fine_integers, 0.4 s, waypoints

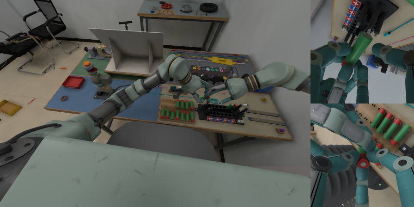R 427 -216 185, -1 71 -71, 0 -71 -71, 13, tips 0 -13 147, 13 8 147, -13 8 146. L 438 -187 169, 0 -71 -71, 49 61 -62, 35, tips 0 24 146, 22 -13 147, -23 -12 146. Base. Camera 93 7 616, 51 8 -86, 14 -99 0
42745,-21556,18480,-23549,-80,63,1251,0,-1255,14675,1257,826,14681,-1318,751,14631,43836,-18692,16904,7003,26440,-10957,3483,0,2443,14646,2236,-1312,14686,-2279,-1229,14648,0,0,0

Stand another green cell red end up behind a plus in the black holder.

42809,-22003,18410,-23723,-43,146,0,0,0,14047,-415,-357,13688,109,-115,13733,43859,-18207,17368,7225,26408,-10837,3307,0,2439,14651,1950,-1030,14589,-2179,-1329,14748,-12,36,3
